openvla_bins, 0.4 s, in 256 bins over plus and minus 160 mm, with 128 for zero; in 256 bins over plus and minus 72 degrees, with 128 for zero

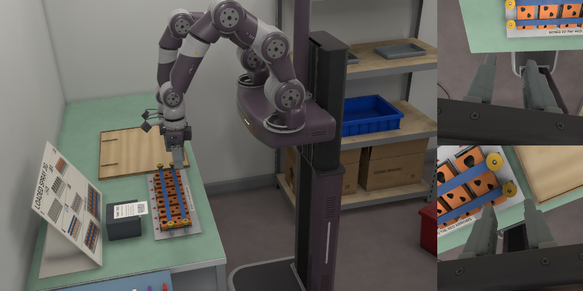R -192 1 1890, 7 87 48, 7 -49 87, 36. L -122 48 1474, 6 88 48, 2 -48 88, 36. Base. Camera 1031, -5 -88 -48

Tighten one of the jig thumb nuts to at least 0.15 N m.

129 163 147 128 128 128 98 130 180 157 128 128 128 97 128 128 128
